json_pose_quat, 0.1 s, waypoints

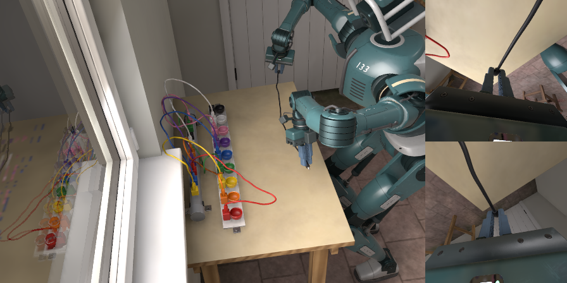R 304 -364 108, -2 -36 -93, 93 -35 12, 12. L 322 182 109, -1 37 -93, -92 -36 -13, 12. Base. Camera 601 1213 1182, 1 -74 -67, -99 9 -11
{"right": {"position": [0.304, -0.364, 0.108], "rotation": [0.146, 0.813, 0.553, -0.109], "gripper": 0.012}, "left": {"position": [0.322, 0.182, 0.109], "rotation": [0.154, -0.817, 0.545, 0.109], "gripper": 0.012}, "base": [0.000, 0.000, 0.000]}

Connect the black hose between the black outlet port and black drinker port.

{"right": {"position": [0.337, -0.372, 0.123], "rotation": [0.110, 0.847, 0.518, -0.053], "gripper": 0.000}, "left": {"position": [0.374, 0.165, 0.125], "rotation": [0.117, -0.851, 0.510, 0.057], "gripper": 0.000}}
